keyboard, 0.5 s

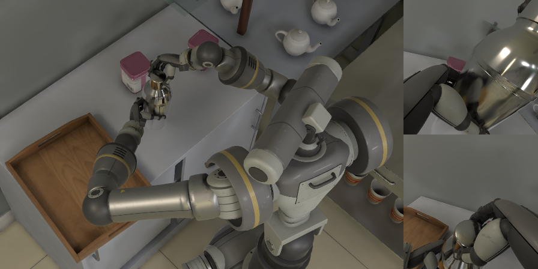R -25 1403 1051, -41 85 -32, -67 -4 74, 42, tips 14 11 104, 17 65 105, 3 66 105, -11 61 102, -24 61 92. L -29 1542 1047, 78 32 54, 58 -3 -81, 78, tips 7 5 104, 15 -88 104, 2 -82 106, -12 -81 102, -23 -80 90. Camera 1715, 7 85 52, 100 -8 0

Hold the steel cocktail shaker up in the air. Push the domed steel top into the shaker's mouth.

R> d1 f4 x15 thumb 2 0 0 index 0 1 -1 L> w1 x15 thumb -2 -2 -1 index 0 3 0 middle 0 -1 0 ring 0 -1 0
